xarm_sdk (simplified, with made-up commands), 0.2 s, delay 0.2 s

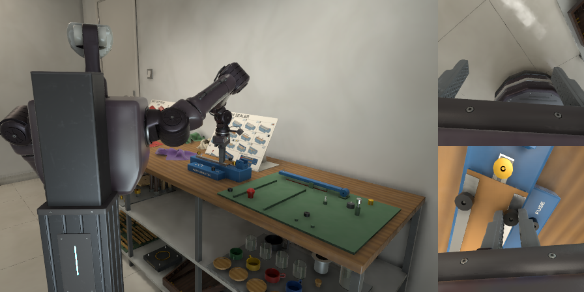R 517 -416 845, 0 0 -100, -93 35 0, 19. L 554 185 648, 0 0 -100, 0 -100 0, 110. Base. Camera -832 -309 1237, 97 -7 -23, -6 -100 2
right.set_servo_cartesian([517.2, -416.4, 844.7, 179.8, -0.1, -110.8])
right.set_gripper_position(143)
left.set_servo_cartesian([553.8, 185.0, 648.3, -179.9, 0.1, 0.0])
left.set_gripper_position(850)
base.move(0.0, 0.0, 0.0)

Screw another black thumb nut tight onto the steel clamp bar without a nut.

right.set_servo_cartesian([516.7, -415.9, 844.5, 180.2, 0.0, -158.6])
right.set_gripper_position(0)
left.set_servo_cartesian([554.0, 184.8, 648.2, -179.8, 0.1, 0.0])
